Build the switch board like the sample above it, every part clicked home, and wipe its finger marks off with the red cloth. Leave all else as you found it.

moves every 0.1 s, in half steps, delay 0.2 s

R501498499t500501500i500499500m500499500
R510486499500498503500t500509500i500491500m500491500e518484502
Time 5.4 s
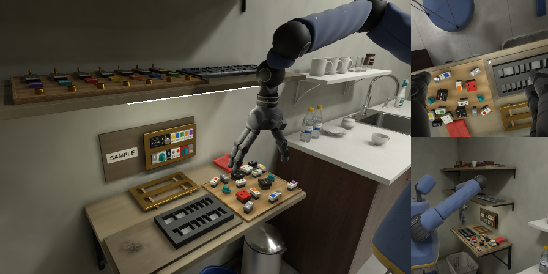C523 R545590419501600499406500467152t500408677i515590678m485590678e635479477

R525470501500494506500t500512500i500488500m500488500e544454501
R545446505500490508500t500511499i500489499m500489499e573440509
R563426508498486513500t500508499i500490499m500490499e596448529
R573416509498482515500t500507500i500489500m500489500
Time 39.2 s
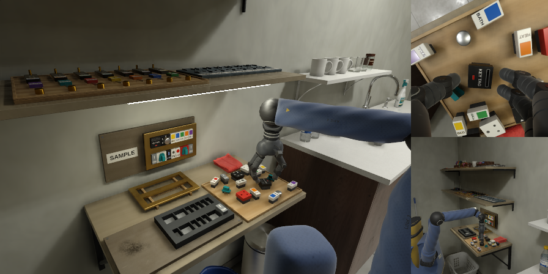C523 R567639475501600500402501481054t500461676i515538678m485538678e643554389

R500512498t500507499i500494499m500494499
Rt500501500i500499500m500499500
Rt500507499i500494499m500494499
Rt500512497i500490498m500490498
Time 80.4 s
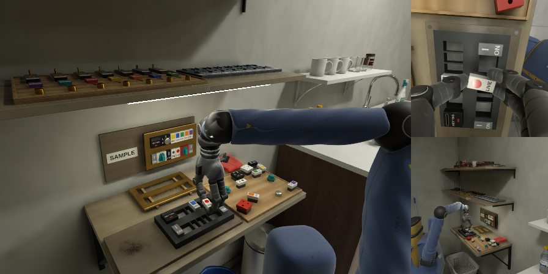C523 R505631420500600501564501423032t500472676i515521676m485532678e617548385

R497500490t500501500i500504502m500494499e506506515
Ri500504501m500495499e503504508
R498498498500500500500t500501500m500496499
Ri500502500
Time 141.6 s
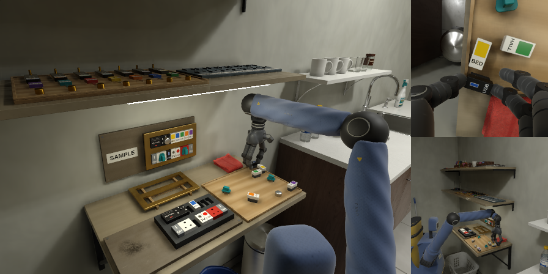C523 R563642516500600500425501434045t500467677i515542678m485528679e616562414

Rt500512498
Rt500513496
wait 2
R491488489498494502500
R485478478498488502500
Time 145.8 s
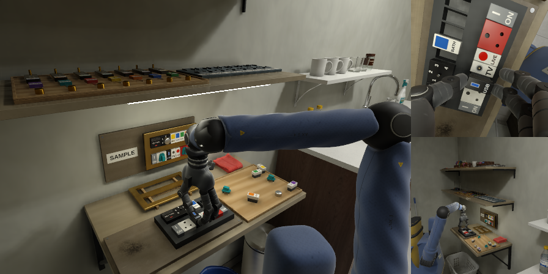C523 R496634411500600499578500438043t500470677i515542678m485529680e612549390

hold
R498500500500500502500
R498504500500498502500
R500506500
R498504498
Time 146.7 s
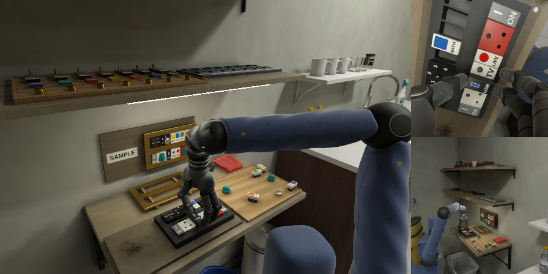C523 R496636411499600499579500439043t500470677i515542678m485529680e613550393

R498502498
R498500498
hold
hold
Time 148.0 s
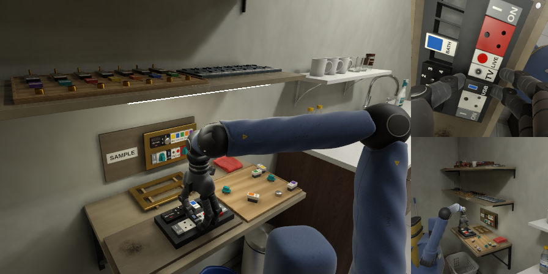C523 R497639410499600498578500437045t500467677i515542678m485526677e613552396

R496500499504500499500t500499500m500499500
R496500499t500498500i500501500m500500499
Rt500496500i500503500m500501499
Rt500495500i500505500m500502499
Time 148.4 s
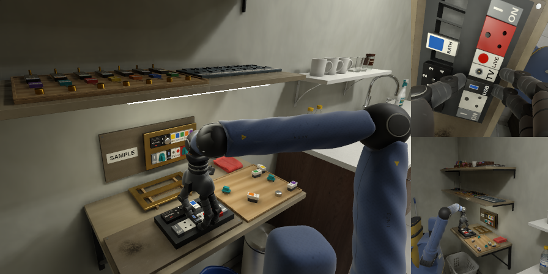C523 R496639411500600499578500438047t500466677i515542678m485529678e612551394

R500496498t500493500i500507500m500509500
R498480498i500507500m500510501
R498464498500500498500t500494499i500502500m500507501
R501460494497500495500t500495499i500497500
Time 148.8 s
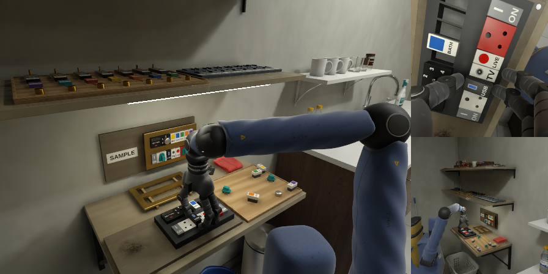C523 R496637411500600500578500438058t500462677i515548678m485536677e612551393

R506466489495502493500t500499499i500494500
R517480476495502493500t500501500i500493500
R527492463495502493500i500493500m500501500
R529500464497502494500
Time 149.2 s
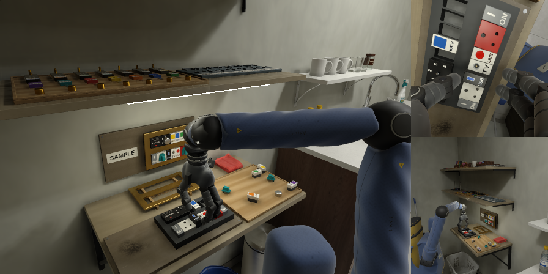C523 R498631408503600497577495437061t500458676i515544678m485539678e610548386

R520504474
R508508485498500498500i500499500
R501508494e503502505
R498510498
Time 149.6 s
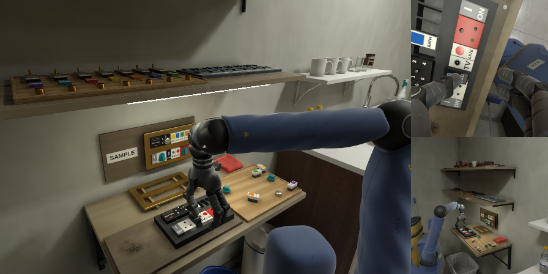C523 R503632403506600495577492436058t500459676i515540678m485539678e613548385

R499514496
R501518496
R500522498
R501524496t500500501
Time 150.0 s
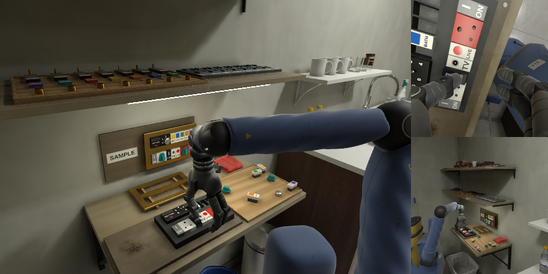C523 R503634403506600495577493436058t500459676i515540678m485539678e614548387

R501530496
R501536496
R501540496t500499502
R501534496t500497503
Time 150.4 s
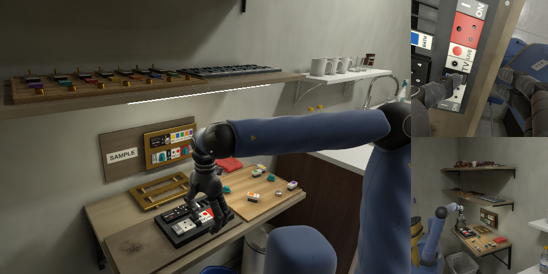C523 R503635403503600497577496436055t500461675i515540678m485539678e616550390

Rt500496503
R501532496t500496504
Rt500495504
R501528496t500490504i500504500m500504500
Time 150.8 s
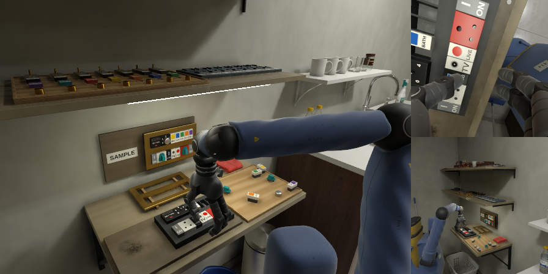C523 R503636403502600498577498436055t500462675i515540678m485539678e618550391

R500514498495500493500t500484503i500508500m500508500
R498498498500500500500t500483503i500507500
R498490502500502500500t500481502
R501486504498506498500t500491500
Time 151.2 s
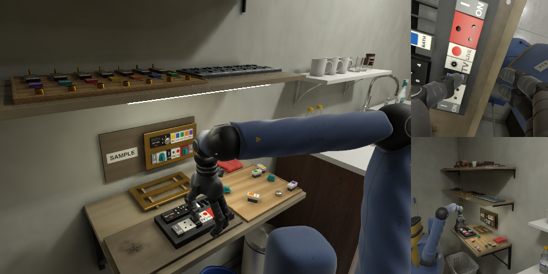C523 R503635402500600500577500436070t500453678i515545678m485545678e620551391

R508488513498516498500t500503499
R519494527500528500500t500507498
R532498549500546500500
R540500562500560500500e526510518
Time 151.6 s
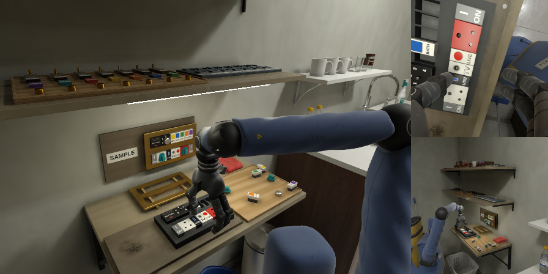C523 R505633406500600499569500427076t500448677i515547678m485547678e621551391

R547500573500570500500t500501500
R550500579500574498500e530506504
R552500582500576498500e525500491
R552498580500576498500e523496481
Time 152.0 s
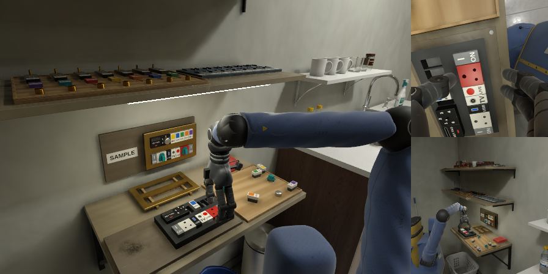C523 R515634422499600499526499403073t500451677i515547678m485547678e627553395

R552498580502576498500e520498485
R552498580502576498500e518506500
R551498582502578498500e513502496
R551500582502578498500e508500497
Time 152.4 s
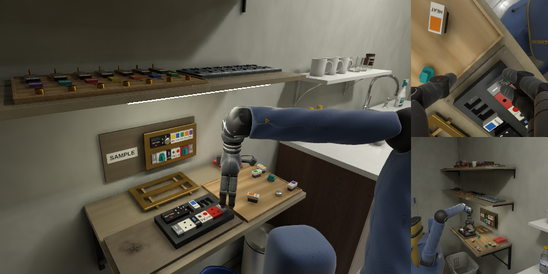C523 R527633439499600499469498405073t500451677i515547678m485547678e632553393

R552498580502578498500e509506509
R552500582502576498500e502502502
R552500582502576500500e497502504
R550498579502576498500e496506514
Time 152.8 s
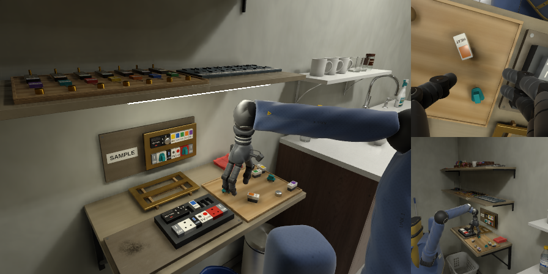C523 R538634458499600499422498437073t500451677i515547678m485547678e633554394

R552498582502576498500e490502511
R550498581500576498500e488504515
R550498579502576498500e487506520
R552500582502576498500e481506520
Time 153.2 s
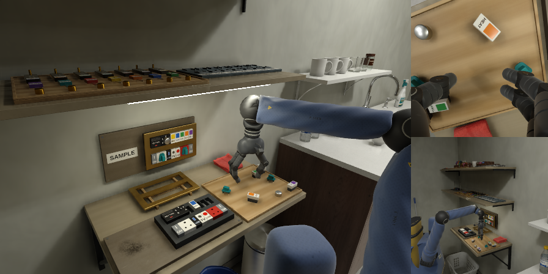C523 R549634476499600499401499489073t500451677i515547678m485547678e632555396

R552498582502576498500e479506521
R548496577500574498500e473504521
R543498568500566498500e476508525
R538498560502558498500e482512530
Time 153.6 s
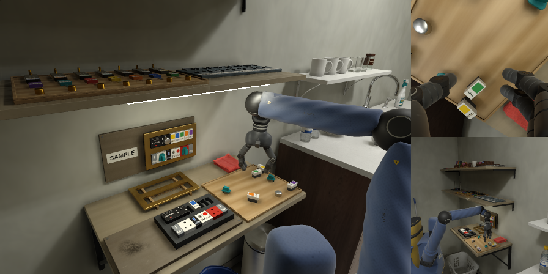C523 R561634493499600499410500544073t500451677i515547678m485547678e627556400

R530498548502546498500e483510522
R521496537502536498500e480502511
R515498524502526498500e486502510
R510500515502516498500e496506512
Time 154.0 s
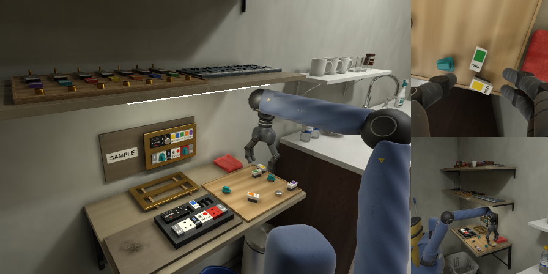C523 R568634505499600499432500573073t500451677i515547678m485547678e623557404

Re501508510
R500498500500502500500
hold
hold
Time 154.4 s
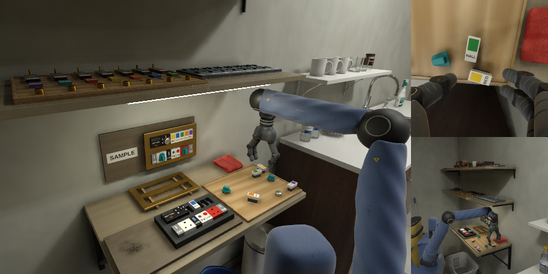C523 R569635507500600500438500578073t500451677i515547678m485547678e622557405

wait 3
R496496497
hold
R498496498
hold
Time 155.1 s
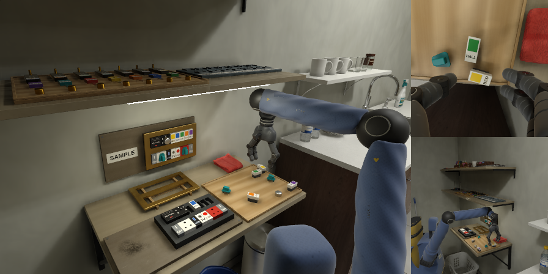C523 R569634507500600500438500578073t500451677i515547678m485547678e622557405

hold
R498510500t500505500i500495500m500495500
R498524500502498500500
R498530500t500501500i500499500m500499500
R498526498t500506499i500496499m500496499
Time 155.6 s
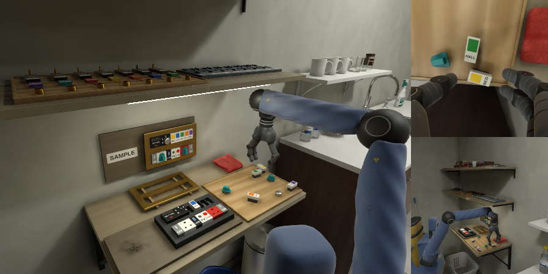C523 R569637507500600500438500578067t500454677i515544678m485544678e624559407

R496518497t500501500i500499500m500499500
R498510498t500507499i500495500m500495500
Rt500499501i500500501m500500501
Rt500499500i500501500
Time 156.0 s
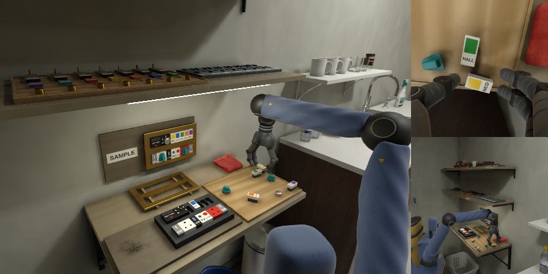C523 R569642507500600500437499578061t500458676i515541678m485542678e628560409

hold
Rt500499500
Rt500513500m500489500
Rm500490500
Rm500490500
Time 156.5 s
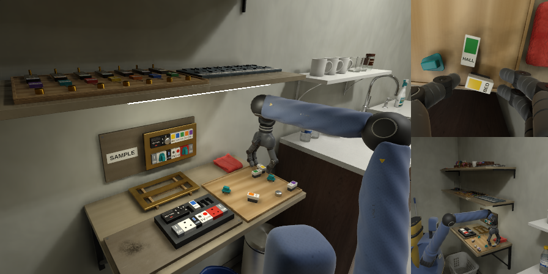C523 R569642507500600501437499578062t500457676i515542678m485542678e628561409

Rm500490500
Rm500491500
Rt500502500m500489499
R498498498t500504500m500488498
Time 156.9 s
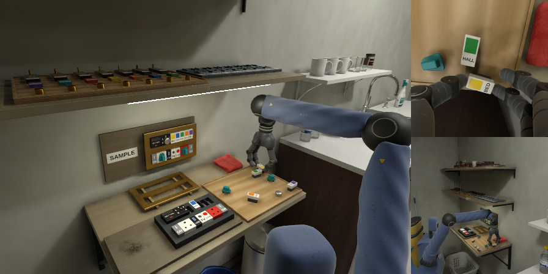C523 R569642507500600501437499578045t500469677i515542678m485531679e628560409

Rt500507499m500486496
Rt500509498m500485495
Rt500511497
Rt500513496
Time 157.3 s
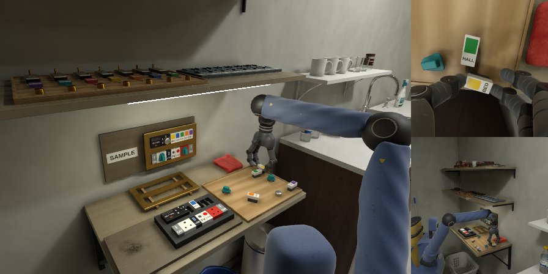C523 R569642507500600501437499578045t500468677i515542678m485528679e628560409

hold
hold
R498482498500498498500e476492495
R498464498498498498500e459484486
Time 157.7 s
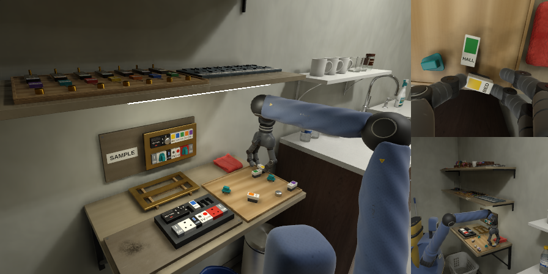C523 R569642507500600500437499578044t500469677i515542678m485528679e628561409

R495450495
R497448495500498500500e463490493
R488462486500486500500e475494493
R475480474500472500500
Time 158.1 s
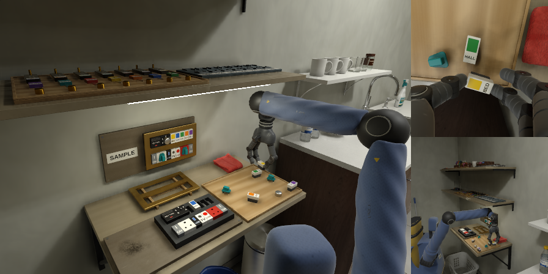C523 R569634507500600500436500577044t500469677i515542678m485529679e620557405

R459492458500454498500
R447496446500438498500
R438496439500430500500e493482463
R436496437500426502500e493480461
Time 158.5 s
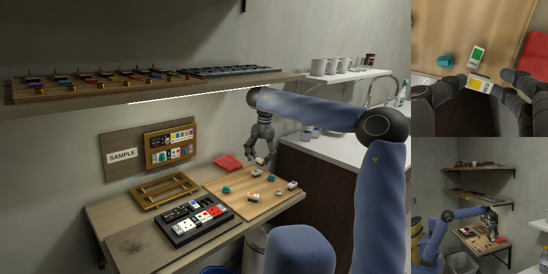C523 R563631501501600500419501558044t500469677i515542678m485529679e618554400

R436496437500424500500e498486471
R436498437500424500500e504494486
R436498435498424502500e505498491
R436496435498424502500e505500495
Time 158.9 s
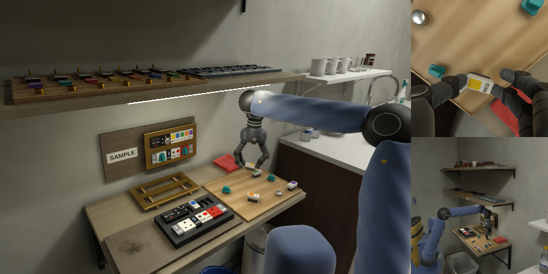C523 R550631488501600500400501506044t500469677i515542678m485529679e617550392

R436496435500424502500e502498498
R436498437500424500500e500500502
R436498437498424500500
R436498437498424500500e494500501
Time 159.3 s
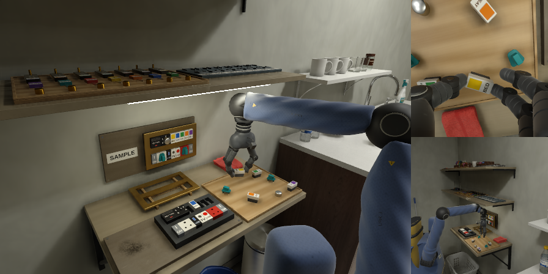C523 R536631474501600500413501451044t500469677i515542678m485529679e617550390

R436496435500424502500
R436498435498424502500e492500501
R436496435498424500500e484500502
R436498437500424500500e485502508
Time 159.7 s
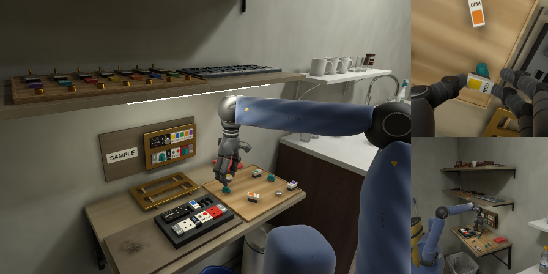C523 R523631461501600500453501412044t500469677i515542678m485529679e614549388

R436498437500424502500e485502506
R436498437498424502500e478498495
R436496437498426500500e476498501
R436496435500426500500e475498503
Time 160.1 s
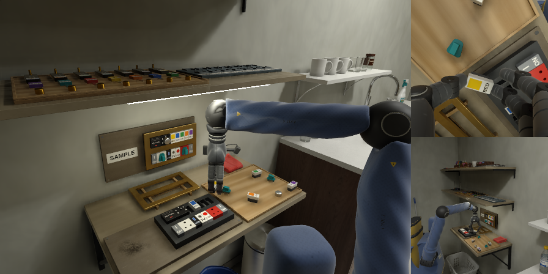C523 R509631447501600500508500400044t500469677i515542678m485529679e609548387

R443498442500432502500e478500499
R450498449498440502500e479504507
R459498458498452500500e481504509
R468498469500462500500
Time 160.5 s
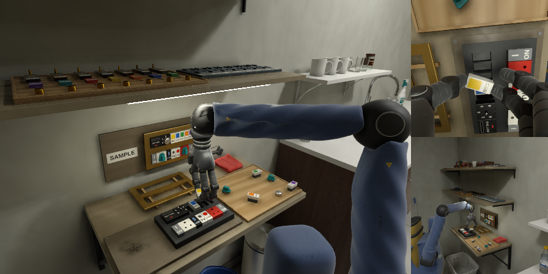C523 R497631434501600500557500418044t500469677i515542678m485529679e603548386

R477498477500474502500
R486500484500484502500
R493502493
hold
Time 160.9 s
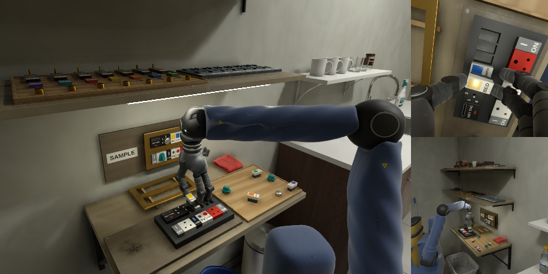C523 R491631428500600500576500435044t500469677i515542678m485529679e601547386

hold
R499496496500500500500
R499498496
R496506497498496500500
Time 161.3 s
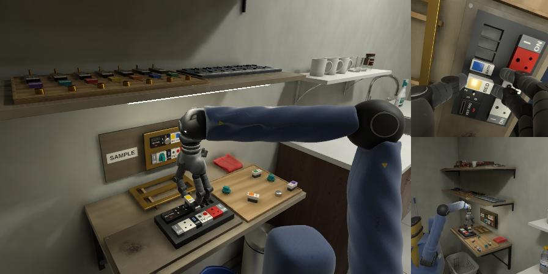C523 R490631428500600500577500436044t500469677i515542678m485529679e601547386

R496514499498494498500
R496516499498496498500
R497512495
hold
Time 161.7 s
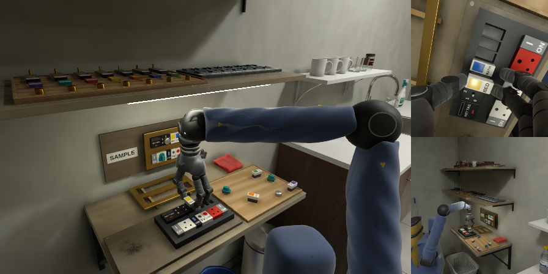C523 R490634428501600499579498439044t500469677i515542678m485529679e600548388

hold
hold
R498502500
R498504502500498500500
R500504500
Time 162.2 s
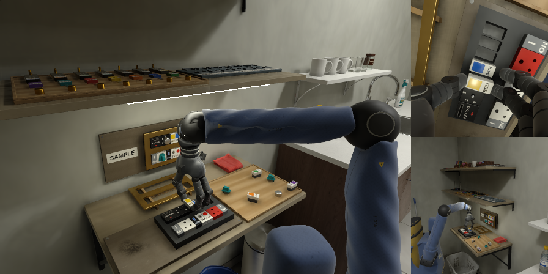C523 R490635428501600499579498439044t500469677i515542678m485529679e600548389

R500504498
R498504498
R498504498
R498504498
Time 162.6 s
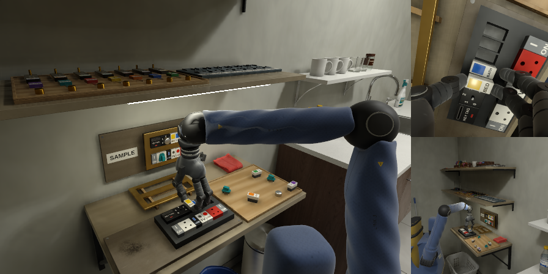C523 R490636428501600498580498439044t500469677i515542678m485529679e600549390

R498504498
hold
hold
hold
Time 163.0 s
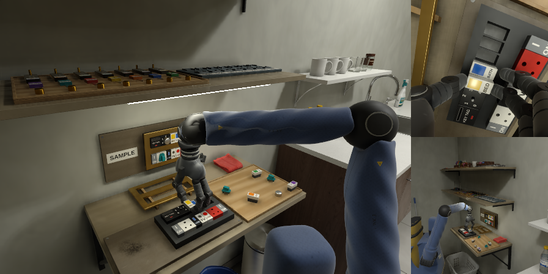C523 R490637428501600499580498439044t500469677i515542678m485529679e601549390

R500504498t500501500m500492498
R500510498t500502500m500489497
R500516498t500503500m500485496
R498518500t500506500m500483496
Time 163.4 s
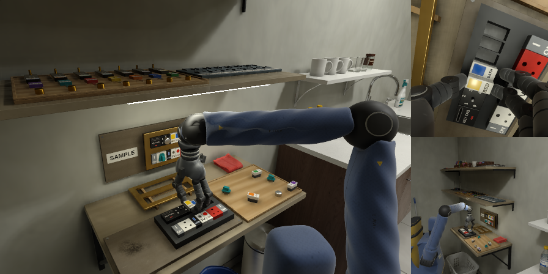C523 R490637428501600499580498439045t500467677i515542678m485528678e601549391

R498514500t500510499m500482496
Rt500512498m500480495
Rt500515497m500479494
Rt500517495m500478493
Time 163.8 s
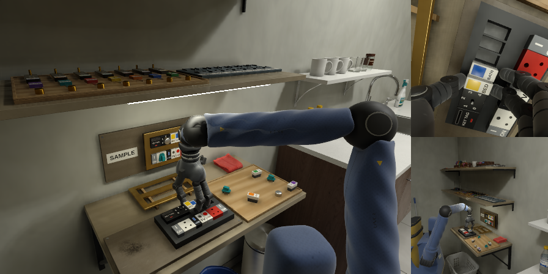C523 R490639428500600499579499439045t500467678i515542678m485527679e602550393

Rt500513496m500483495
R498506500t500504499m500494499
R500500498t500498500i500501500m500501500
R500500498500500498500t500496500i500503500m500501500
Rt500496500i500504500m500502500
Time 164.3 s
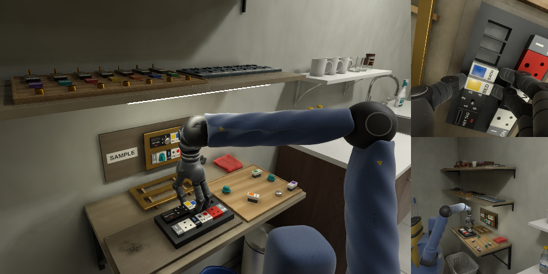C523 R490639428500600499580499439044t500468677i515542678m485528679e601550392

Rt500495500i500505500m500503500
R498496498t500491500i500509500m500513499
R498482498500500498500i500511500m500514499
R501466496t500497499i500511500m500509499
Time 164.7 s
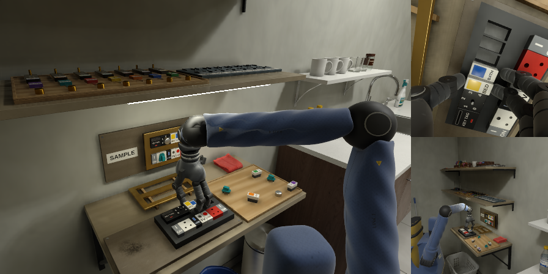C523 R490639428501600499580498439051t500463677i515543678m485531679e601550392

R501460492499502496500i500508500m500501500
R506466489497502495500t500501500i500499500
R515482476497504494500i500493500
R529492466495504493500i500491500
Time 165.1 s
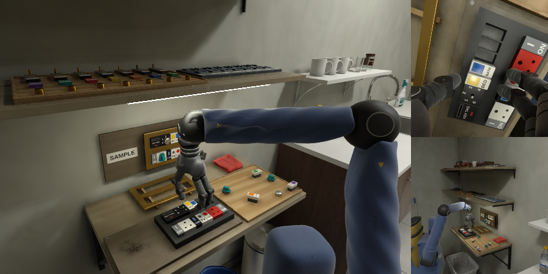C523 R491632428503600498579496439067t500458676i515554678m485541678e598547385

R527500465497504495500i500491500
R520504474498504498500i500492500
R510508485i500493500
R501508494
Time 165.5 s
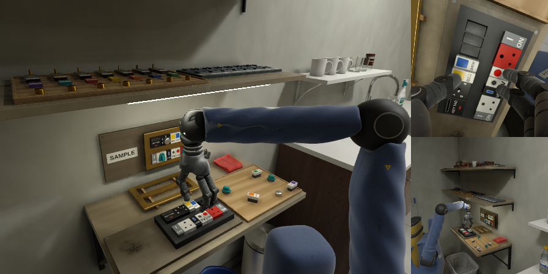C523 R496631422506600495577492437061t500458677i515545678m485540678e602546382

R496508497
R498510498
R501514496
R501520496t500501500
